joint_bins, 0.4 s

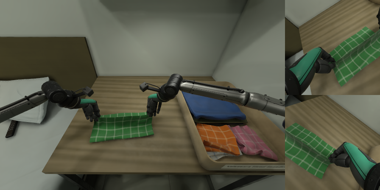R joints 87 39 -90 100 70 -61 57, 513 -37 852, -30 18 -94, 94 22 -26, 0, tips 12 47 124, 22 49 125, 2 51 127, -12 47 122, -27 49 109. L joints 58 67 -57 112 70 -66 43, 482 219 853, -27 -22 -94, -96 8 26, 0, tips 15 -48 123, 21 -55 127, 4 -50 125, -13 -47 121, -28 -49 109. Torso joints 225. Base. Head 0 32. Camera 154 0 1284, 76 0 -65, 0 -100 0

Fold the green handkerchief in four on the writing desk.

126 111 126 98 135 124 111 0 128 128 128 128 128 128 128 128 128 128 128 128 128 128 128 133 108 123 102 125 118 117 0 128 128 128 128 128 128 128 128 128 128 128 128 128 128 128 128 128 128 128 128 128
